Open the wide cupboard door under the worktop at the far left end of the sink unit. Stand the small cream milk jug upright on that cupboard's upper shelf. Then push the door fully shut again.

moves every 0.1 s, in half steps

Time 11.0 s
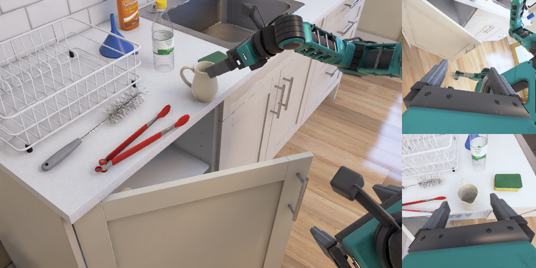C541 R519625468434563542554500584094e612625477 L558604333499566575582457538094e593615247

R480520509
R461538520500500500490
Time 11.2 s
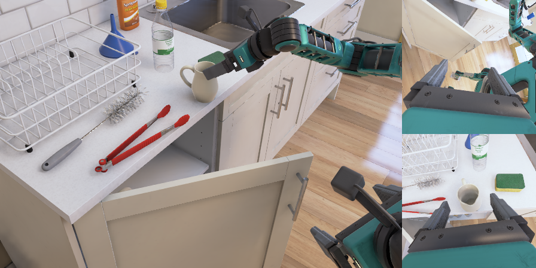C541 R516629470435563542554500584094e611625477 L558604333499566575582457538094e593615247

R452544529
R453544528
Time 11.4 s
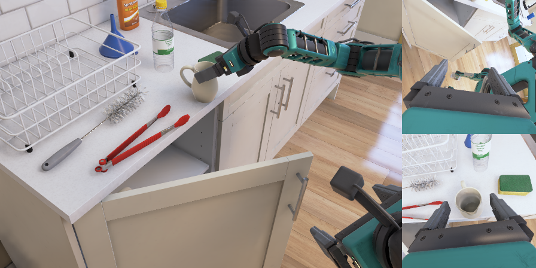C541 R510634473435563542554500584088e610625477 L558604333499566575582457538094e593615247

R460538523
R469530519
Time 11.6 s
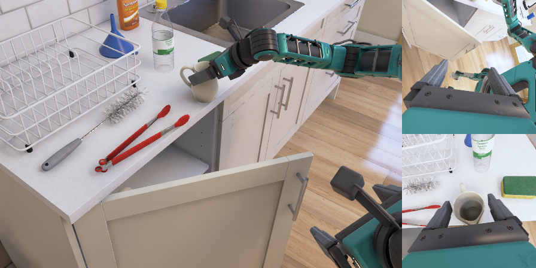C541 R506637475435563542554500584084e608626476 L558604333499566575582457538094e593615247

R484516512
hold
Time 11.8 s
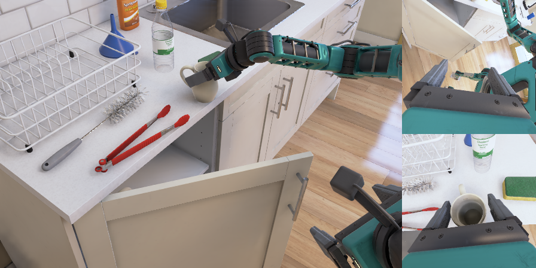C541 R505639477435563542554500584084e608626476 L558604333499566575582457538094e593615247

hold
R499500498500500500464
hold
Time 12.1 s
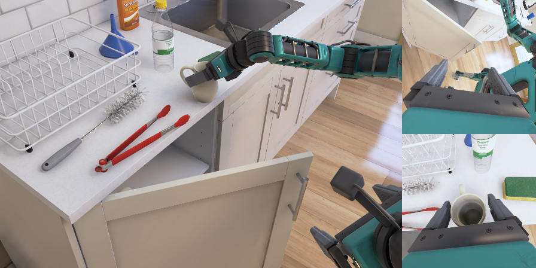C541 R505639476435563542554500584084e607626476 L558604333499566575582457538094e593615247

R500500500
hold
